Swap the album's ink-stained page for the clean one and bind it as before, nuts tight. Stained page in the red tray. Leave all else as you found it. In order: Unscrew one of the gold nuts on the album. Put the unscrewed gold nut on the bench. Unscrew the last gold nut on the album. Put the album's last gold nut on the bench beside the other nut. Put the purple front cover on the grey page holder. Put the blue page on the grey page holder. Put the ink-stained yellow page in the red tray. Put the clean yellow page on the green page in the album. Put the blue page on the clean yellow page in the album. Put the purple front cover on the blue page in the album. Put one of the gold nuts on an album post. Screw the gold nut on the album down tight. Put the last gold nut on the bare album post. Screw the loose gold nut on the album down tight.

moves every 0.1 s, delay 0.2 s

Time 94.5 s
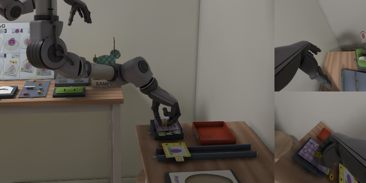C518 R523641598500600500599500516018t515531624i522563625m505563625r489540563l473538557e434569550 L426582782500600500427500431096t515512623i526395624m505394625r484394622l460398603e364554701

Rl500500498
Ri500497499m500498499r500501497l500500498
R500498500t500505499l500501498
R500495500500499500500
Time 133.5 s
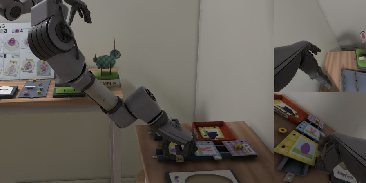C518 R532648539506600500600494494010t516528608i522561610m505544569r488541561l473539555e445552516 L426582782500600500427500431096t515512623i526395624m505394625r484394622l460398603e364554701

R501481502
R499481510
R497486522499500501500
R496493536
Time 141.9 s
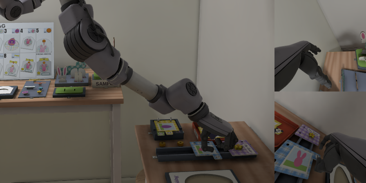C518 R561645542506600499600494493016t516524608i523568610m505544574r489540566l473537559e465557530 L426582782500600500427500431096t515512623i526395624m505394625r484394622l460398603e364554701

R500508500
R500507501
hold
hold
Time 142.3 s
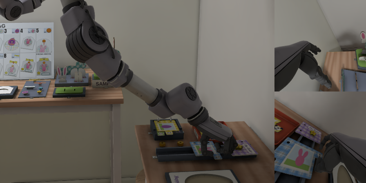C518 R561648543505600499600494492016t516524608i523568610m505544574r489540566l473537559e466558534 L426582782500600500427500431096t515512623i526395624m505394625r484394622l460398603e364554701

hold
Rt500502500i500496500
Rt500506500i499493500
Rt500509500i500495500
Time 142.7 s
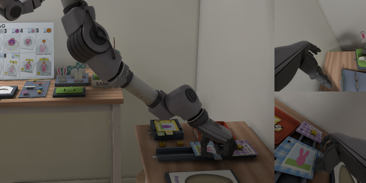C518 R561649543506600499600494492016t516525608i523567610m505544574r489540566l473537559e466558534 L426582782500600500427500431096t515512623i526395624m505394625r484394622l460398603e364554701

Rt500509500i500495500
Rt500499500i500499499
Rt501497499i500496498m500500499r500500498l500500499
Rm500500497r500500497l500500498
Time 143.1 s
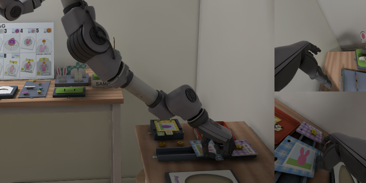C518 R561649543506600499600494492008t515531609i522563611m505544574r489540566l473537559e466558534 L426582782500600500427500431096t515512623i526395624m505394625r484394622l460398603e364554701

Rt500501499i499496499l500500497
Rt500503499m500500497r500500497
Rm500500497r500501498l500501498
Ri500497499r500501498
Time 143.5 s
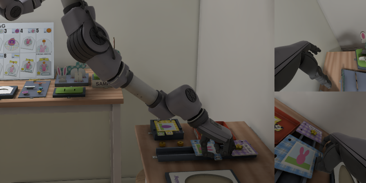C518 R561649543506600499600494492010t516527609i522560609m505544571r489540563l473538557e466558534 L426582782500600500427500431096t515512623i526395624m505394625r484394622l460398603e364554701

R500498500l500501499
R500494500
R500488499
R500481499
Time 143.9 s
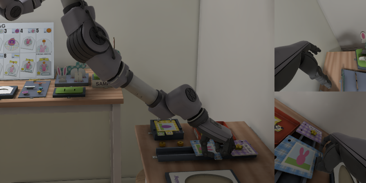C518 R561647543506600499600494492009t515528609i522560610m505544569r488541561l473539555e466558533 L426582782500600500427500431096t515512623i526395624m505394625r484394622l460398603e364554701

R495479506
R487483518499499500500
R477491531
R471498539499499500500
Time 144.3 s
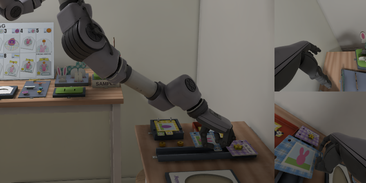C518 R558639546506600498600494493009t515528609i522560610m505544569r488541561l473539555e462555526 L426582781500600500427500431096t515512623i526395624m505394625r484394622l460398603e364554701

R467501544498499500500
R466502545498499500500
R468502543498499500500
R471502539498499500500
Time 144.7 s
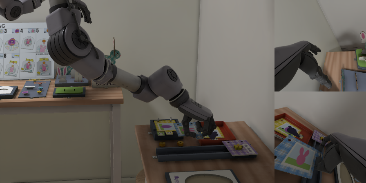C518 R545639564506600496600494494009t515528609i522560610m505544569r488541561l473539555e451561531 L426582782500600500427500431096t515512623i526395624m505394625r484394622l460398603e364554701

R476502533
R484502523499499500500
R492500512
R497500505
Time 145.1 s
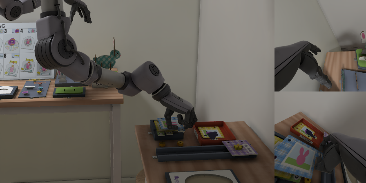C518 R534640577507600494600493495009t515528609i522560610m505544569r488541561l473539555e442566540 L426582782500600500427500431096t515512623i526395624m505394625r484394622l460398603e364554701

hold
hold
hold
hold
hold
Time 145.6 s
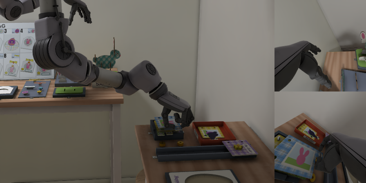C518 R534640578507600494600493496009t515528609i522560610m505544569r488541561l473539555e441566541 L426582782500600500427500431096t515512623i526395624m505394625r484394622l460398603e364554701

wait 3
R500500506499501501500
R499500513498501501500
R499500517498501501500
R499501514498501501500
R500501508498500501500
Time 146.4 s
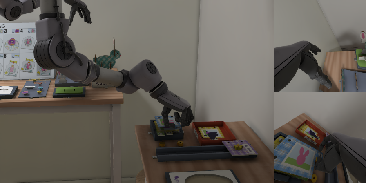C518 R533640582505600492600494495009t515528609i522560610m505544569r488541561l473539555e441568546 L426582782500600500427500431096t515512623i526395624m505394625r484394622l460398603e364554701

R500503503
R500504500
R500504500
R500504500
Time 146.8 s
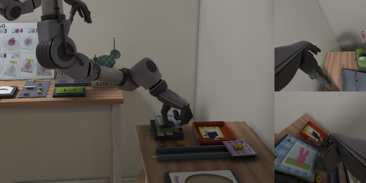C518 R533641585504599490600495494009t515528609i522560610m505544569r488541561l473539555e441569549 L426582782500600500427500431096t515512623i526395624m505394625r484394622l460398603e364554701

R500505500501500500500
R500506499502500500500
R500507499502500500500
R500507499502500500500
